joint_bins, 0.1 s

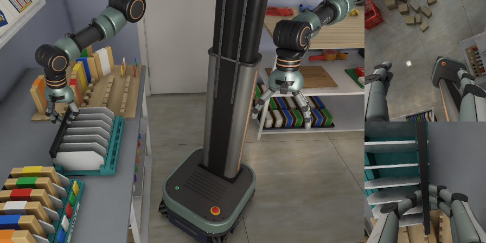R joints 16 8 65 2 -77 50, 510 -322 116, 7 -9 -99, 61 -79 11, 8, tips 0 -13 145, 12 12 146, -12 12 146. L joints -49 17 136 0 -79 116, 204 308 221, 16 16 -98, 21 -97 -12, 126, tips 0 75 145, 12 -74 147, -12 -74 147. Torso joints 935. Base. Camera 881 442 741, -62 -44 -65, -58 82 0

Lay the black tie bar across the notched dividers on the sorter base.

128 128 126 128 130 128 0 128 128 128 128 128 128 128 128 128 128 128 128 128 128 128 255 128 128 128 128 128 128 128 128 128 128 128 128 128
